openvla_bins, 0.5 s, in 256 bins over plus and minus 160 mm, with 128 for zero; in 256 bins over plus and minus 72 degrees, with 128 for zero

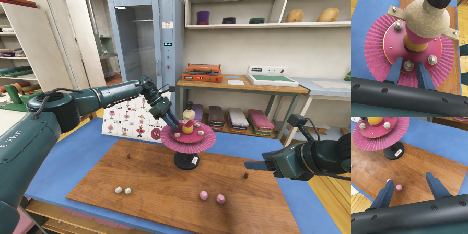R 247 129 414, -33 32 89, 89 -22 40, 70. L -2 34 606, 59 77 22, -29 46 -84, 32. Base. Camera 525, 0 -87 -49

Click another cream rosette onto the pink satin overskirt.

128 128 128 128 128 128 163 74 136 103 126 135 123 98 128 128 128
